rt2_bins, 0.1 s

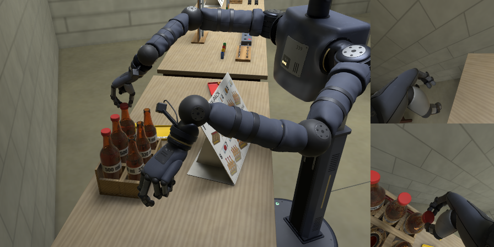R 710 -197 262, 0 0 -100, 87 -50 0, 24, tips 15 26 124, 24 66 126, 6 63 125, -10 43 56, -22 42 50. L 728 362 313, 0 0 -100, -93 -37 0, 44, tips 15 -17 125, 24 -76 126, 7 -77 125, -10 -40 66, -21 -39 59. Base. Camera 862 958 903, -27 -79 -54, -94 34 -2

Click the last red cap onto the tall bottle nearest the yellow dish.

0 129 127 126 128 128 128 231 128 125 129 128 130 129 128 129 128 128 128 128 128 128 128 128 128 128 128 128 128 137 128 128 128 128 128 128 128 128 128 128 128 128 128 128 128 128 128 128
